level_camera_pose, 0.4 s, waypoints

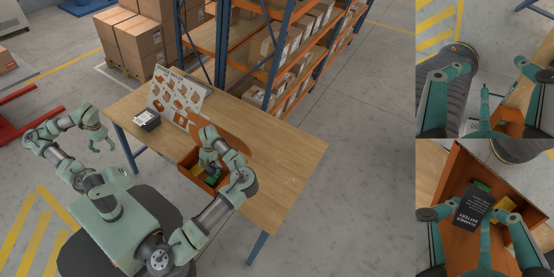R 16 1029 685, 0 100 -1, -83 1 56, 31, tips 0 -54 147, 8 4 145, -7 5 145. L -508 974 762, 0 100 0, -17 0 99, 77, tips 0 66 146, 32 -18 146, -32 -19 146. Base. Camera 1952, 1 76 64, 100 -1 0
R504757421500600499417501556031t500500500i500500500m500500500 L373744440500600500483500599077t500500500i500500500m500500500 B500500500

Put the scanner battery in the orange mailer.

R504776423501600500417501556016t500513499i498492497m503492497
